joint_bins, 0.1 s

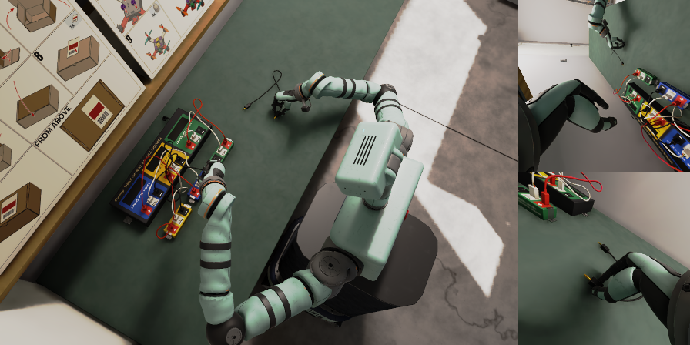R joints 18 59 0 128 82 -88 72, 468 -273 15, 0 31 -95, 100 0 0, 2, tips 13 28 104, 13 50 105, 5 36 57. L joints 96 82 -46 115 124 -70 -22, 515 160 292, 64 0 -77, 0 100 0, 10, tips 12 -24 104, 12 -56 106, 6 -37 62. Torso joints 172. Base. Camera 262 490 1333, 11 -36 -93, -88 -47 8

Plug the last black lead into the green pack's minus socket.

123 125 134 124 134 137 120 0 128 128 128 128 128 128 128 128 128 128 128 128 128 128 128 128 31 128 128 128 128 128 128 128 128 128 128 128 128 128
